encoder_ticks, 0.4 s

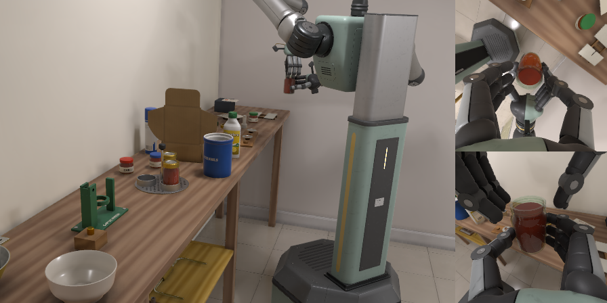R joints 27 58 -52 127 -19 4 143, 453 -6 223, 30 93 -20, 95 -31 0, 47, tips 0 -34 145, 23 30 146, 0 31 147, -23 31 146. L joints 123 11 -108 105 -71 30 -14, 458 -1 282, -2 0 -100, 95 -30 -2, 61, tips 0 39 145, 23 -37 147, 0 -40 147, -23 -38 147. Torso joints 690. Base. Camera -1391 1380 590, 83 -48 -29, -49 -87 4
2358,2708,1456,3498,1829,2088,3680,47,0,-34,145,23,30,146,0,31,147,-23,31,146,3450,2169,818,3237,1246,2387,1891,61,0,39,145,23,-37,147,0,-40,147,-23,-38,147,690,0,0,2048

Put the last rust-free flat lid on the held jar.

2357,2708,1456,3497,1830,2089,3679,32,0,-1,133,23,13,142,0,12,142,-23,12,142,3506,2163,794,3234,1275,2438,1894,62,0,41,145,23,-39,146,0,-40,147,-23,-39,147,692,0,0,2048
